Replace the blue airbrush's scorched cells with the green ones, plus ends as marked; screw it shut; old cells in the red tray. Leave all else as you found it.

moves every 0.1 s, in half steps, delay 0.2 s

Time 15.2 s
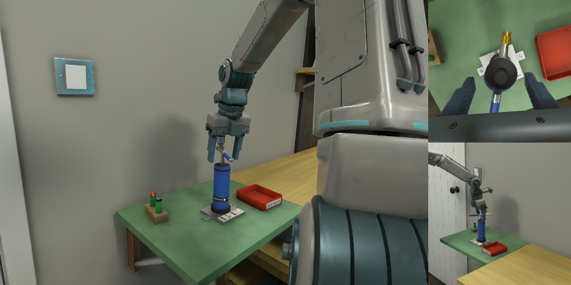C512 R512548417490598517588500547068e544449335

R500540500500486500500e526516528
R500526500500490500500e517512520
R499512498
hold
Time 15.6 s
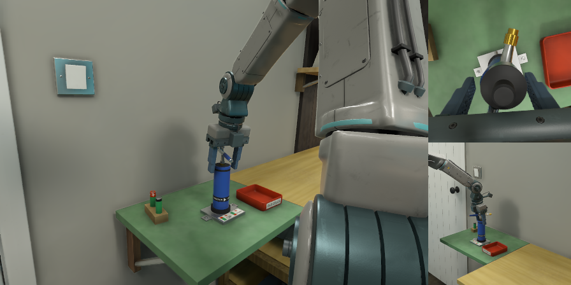C512 R511556417489598516584500555068e549452340

R500500500
hold
R500498500500500500460
R500500500500500500460
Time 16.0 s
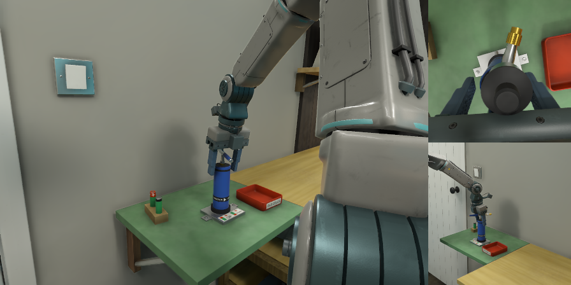C512 R511556417489598516584500555068e549452340

R500500500500500500460
R501500502500500500490
R501500502500500500490
R501500502500500500490
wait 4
R501500502500482500500
R501500502500460500500
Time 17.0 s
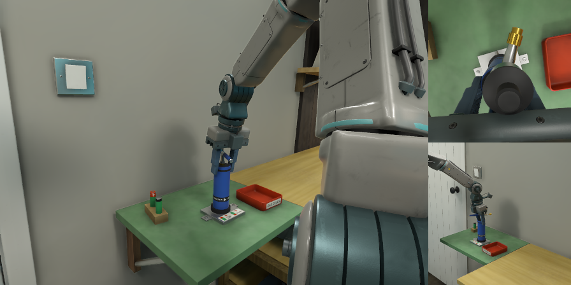C512 R511556417489598516583500555045e549452340

R500500500500428500500
R500500500500400500500
R500500500500382500500
R500500500501376502500
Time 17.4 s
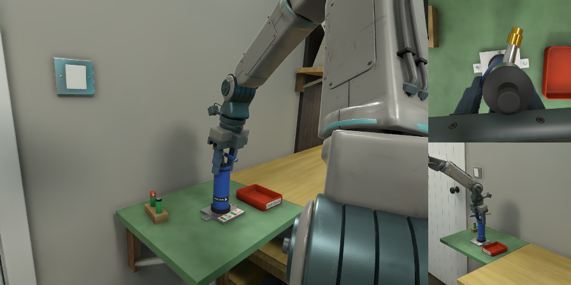C512 R511556417484598511560500580045e556455344

R500500500501376502500e554550552
R497500500501376502500
R497500500501376502500
R499500498500378503500
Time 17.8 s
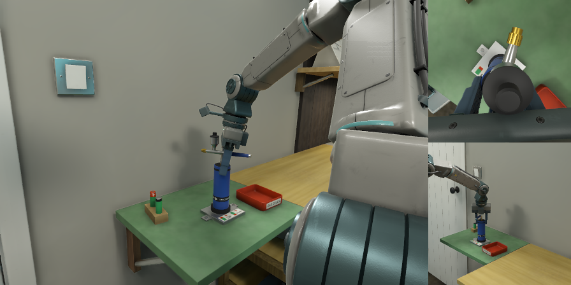C512 R511556417482598496480500598045e567464353

R499500498500378503500
R499500498500378503500
R499500498500376503500
R499502498500378503500
